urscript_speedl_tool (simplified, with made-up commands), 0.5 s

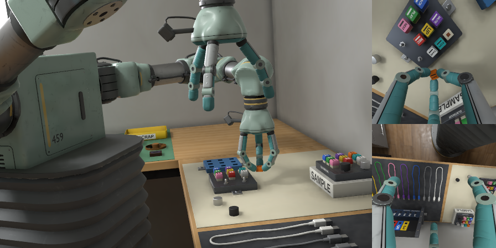R 58 88 727, 0 100 0, 37 0 93, 142, tips 0 -82 147, 71 41 147, -71 41 147. L 164 316 1052, 0 100 -1, 21 0 98, 16, tips 0 15 146, 15 -8 146, -14 -8 146. Base. Camera 374, -2 18 98, 100 9 0

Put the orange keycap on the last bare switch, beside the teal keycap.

right: speedl(in_tool([0.000, 0.000, 0.000, 0.00, 0.00, 0.00]), a=5)
right: rq_move(0)
right: set_thumb([0.000, 0.000, 0.000])
right: set_index([0.000, 0.000, 0.000])
right: set_middle([0.000, 0.000, 0.000])
left: speedl(in_tool([0.072, 0.098, 0.009, 0.00, 0.01, -0.42]), a=5)
left: rq_move(254)
left: set_thumb([0.000, 0.000, 0.000])
left: set_index([0.000, 0.000, 0.000])
left: set_middle([0.000, 0.000, 0.000])
set_base([0.000, 0.000, 0.000])
